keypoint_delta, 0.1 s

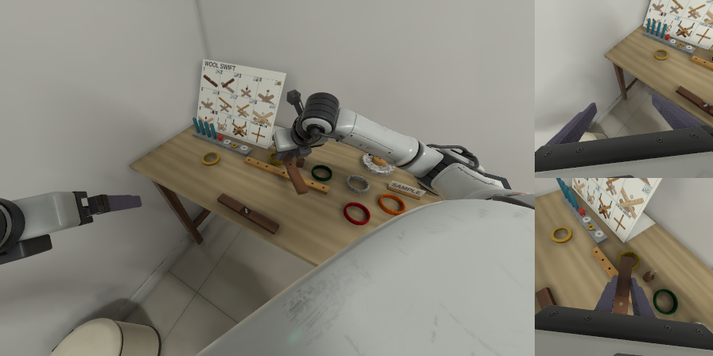R 61 379 457, -15 83 54, 97 0 26, 29. L -343 308 197, -21 77 61, 94 0 33, 128. Base. Head -32 47. Camera 489, 0 73 68, 100 0 0

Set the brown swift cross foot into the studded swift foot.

R459512468535500515522499494 L500500500500500500500500500 B500500500 E501500
